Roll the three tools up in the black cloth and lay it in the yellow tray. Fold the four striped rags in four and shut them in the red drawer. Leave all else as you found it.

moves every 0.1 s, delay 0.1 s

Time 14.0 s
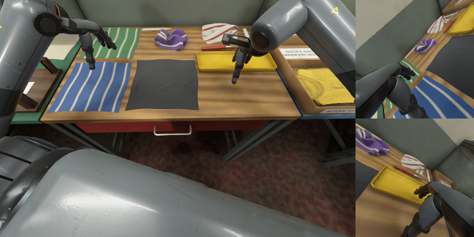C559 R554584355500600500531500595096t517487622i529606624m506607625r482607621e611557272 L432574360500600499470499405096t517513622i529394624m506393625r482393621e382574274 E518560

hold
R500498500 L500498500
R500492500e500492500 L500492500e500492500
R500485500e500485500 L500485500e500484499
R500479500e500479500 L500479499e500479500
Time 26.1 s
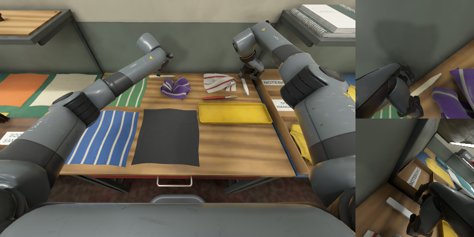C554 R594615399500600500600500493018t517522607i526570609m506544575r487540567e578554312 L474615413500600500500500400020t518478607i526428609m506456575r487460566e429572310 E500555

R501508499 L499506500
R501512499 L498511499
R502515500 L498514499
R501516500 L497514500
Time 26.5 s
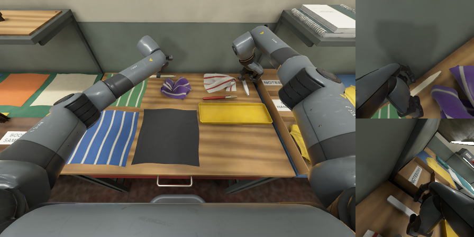C554 R594619398500600500600500493018t517522607i526570609m506544575r487540567e577555312 L473618413500600500500500400020t518478607i526429609m506456575r487460566e429573309 E500555

R500516500 L498514500
R500513500 L499511499
R500510500 L499509499
R501508499 L499507500
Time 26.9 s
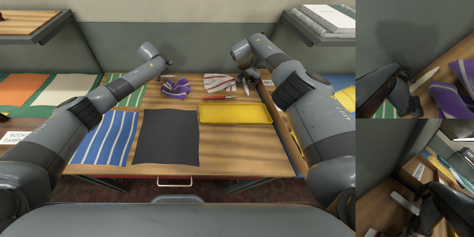C554 R595626398500600500600500493018t517522607i526570609m506544575r487540567e574557312 L473624413500600500500500400020t518478607i526429609m506456575r487460566e430575309 E500555

R500507499 L500506500
R500505500 L500505500
R500503501 L500503500
hold
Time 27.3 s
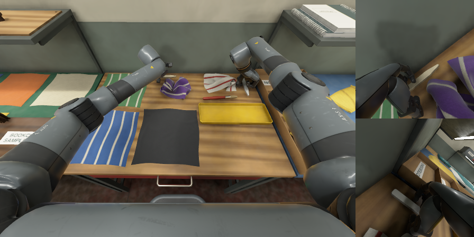C554 R595629398500600500600500493018t517522607i526570609m506544575r487540567e573559312 L472627413500600500500500400020t518478607i526429609m506456575r487460566e430576308 E500555

hold
hold
R500501499 L501501500
R500503499 L500503500
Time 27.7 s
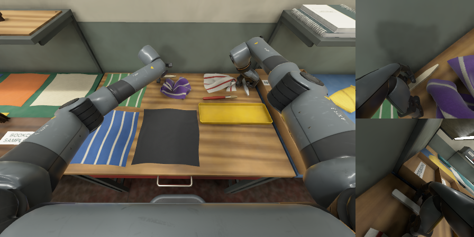C554 R595629398500600500600500493018t517522607i526570609m506544575r487540567e572558313 L473627413500600500500500400020t518478607i526429609m506456575r487460566e430576308 E500555

hold
hold
hold
Rt500505500i500495500 L500502500
L500503500
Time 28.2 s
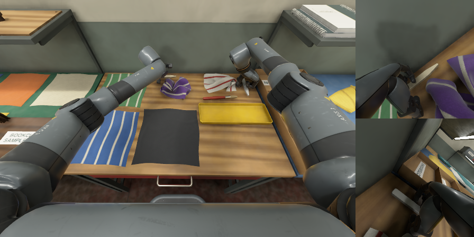C554 R595629398500600500600500493018t517522607i526570609m506544575r487540567e572559313 L473627413500600500500500400020t518478607i526429609m506456575r487460566e431576308 E500555

hold
Ri500496500
Rt500501500i500496500
Rt500502500i500496500 L500502500
